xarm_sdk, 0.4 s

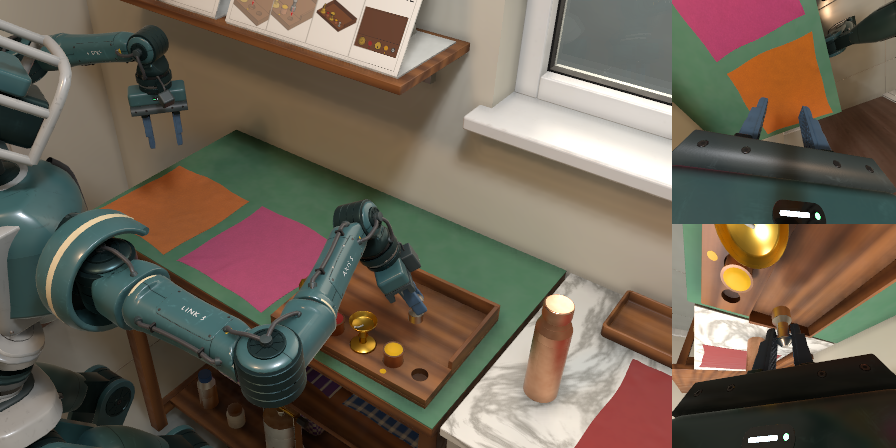R 428 -531 115, 35 -36 -87, 71 71 -1, 20. L 430 101 210, 0 0 -100, -78 62 0, 44. Base. Camera -374 -1018 983, 62 51 -60, 63 -78 -2
right.set_servo_cartesian([428.2, -530.6, 114.9, -179.6, 29.8, 135.3])
right.set_gripper_position(152)
left.set_servo_cartesian([429.6, 101.3, 210.1, -179.7, 0.0, -128.3])
left.set_gripper_position(344)
base.move(0.0, 0.0, 0.0)

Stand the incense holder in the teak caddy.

right.set_servo_cartesian([369.1, -581.5, 92.9, -179.5, 29.8, 135.3])
right.set_gripper_position(71)
left.set_servo_cartesian([429.5, 101.4, 210.3, -179.7, 0.1, -128.3])
base.move(-0.1, 0.0, 0.0)
